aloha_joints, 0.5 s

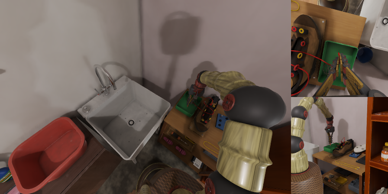R joints -23 27 20 80 0 53 7, 628 251 114, -2 0 -100, -27 96 0, 2. Torso joints 160. Base. Head 39 54. Camera 36 241 841, 46 37 -81, 62 -78 0
[-0.395, 0.466, 0.355, 1.400, 0.006, 0.932, 0.121, 0.01, 0.160, 0.000, 0.000, 0.000, 0.674, 0.941]

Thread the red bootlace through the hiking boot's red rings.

[-0.376, 0.439, 0.356, 1.434, -0.120, 1.021, -0.694, 0.00, 0.160, 0.000, 0.000, 0.000, 0.673, 0.941]
